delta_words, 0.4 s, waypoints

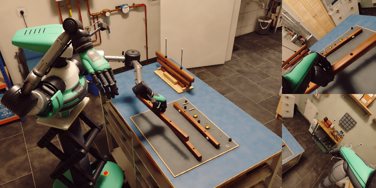R -151 503 753, 0 100 0, 70 0 -72, 96, tips 15 -12 123, 21 106 124, 4 106 125, -13 107 122, -28 104 102. L 62 949 1137, 2 100 -1, -87 1 -49, 17, tips 16 -30 124, 20 -63 126, 4 -62 125, -13 -62 121, -28 -59 109. Base. Camera 1096, -3 58 81, 100 5 0

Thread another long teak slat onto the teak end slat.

R left 1 up 1 tipaway 0 L right 23 up 47 away 92 tipaway 0 close 15t501484494i500509497m500505498r500502500l500500500 B500500500
